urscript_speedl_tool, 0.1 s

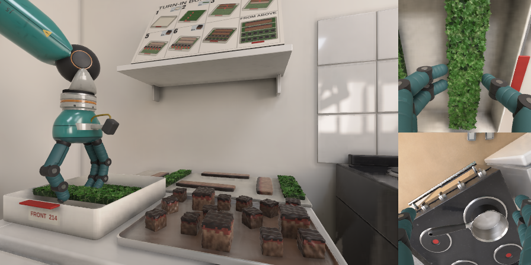R 351 -162 -35, 0 100 0, -69 0 72, 126, tips 0 -75 146, 12 74 147, -12 74 147. L -228 106 373, 0 100 0, -31 0 -95, 44, tips 0 31 146, 12 -30 146, -12 -30 146. Base. Head 46 0. Camera 1007, 0 0 100, 100 0 0

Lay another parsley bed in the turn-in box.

speedl(in_tool([0.000, 0.000, 0.000, 0.00, 0.00, 0.00]), a=5) # right
rq_move(0) # right
set_thumb([0.000, 0.000, 0.000]) # right
set_index([0.000, 0.000, 0.000]) # right
set_middle([0.000, 0.000, 0.000]) # right
speedl(in_tool([-0.008, -0.005, 0.096, 0.00, 0.00, 0.00]), a=5) # left
rq_move(197) # left
set_thumb([0.000, 0.000, 0.000]) # left
set_index([0.000, 0.000, 0.000]) # left
set_middle([0.000, 0.000, 0.000]) # left
set_base([0.000, 0.000, 0.00])
set_head([0.00, 0.00])
